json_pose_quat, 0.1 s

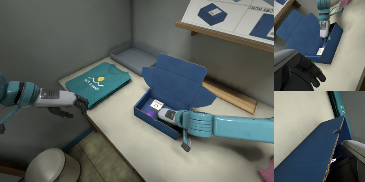R 450 -147 816, 36 -25 -90, 57 82 0, 54, tips 14 0 124, 14 92 125, 6 45 62. L 385 214 969, 13 -6 -99, -36 93 -10, 27, tips 15 -26 124, 21 -68 126, 4 -68 125. Base. Head 0 47. Camera 161 0 1327, 68 0 -73, 0 -100 0
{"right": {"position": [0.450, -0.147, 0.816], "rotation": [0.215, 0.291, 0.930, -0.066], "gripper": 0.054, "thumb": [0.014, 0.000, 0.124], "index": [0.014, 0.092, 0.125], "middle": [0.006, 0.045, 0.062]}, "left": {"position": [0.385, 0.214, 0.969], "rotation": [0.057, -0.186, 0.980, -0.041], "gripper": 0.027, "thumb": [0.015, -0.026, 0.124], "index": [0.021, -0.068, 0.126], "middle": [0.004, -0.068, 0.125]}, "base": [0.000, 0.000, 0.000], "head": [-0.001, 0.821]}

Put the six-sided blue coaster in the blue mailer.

{"right": {"position": [0.451, -0.148, 0.814], "gripper": 0.055, "thumb": [0.014, -0.002, 0.124], "index": [0.014, 0.093, 0.125]}, "left": {"gripper": 0.028, "thumb": [0.015, -0.025, 0.124]}}
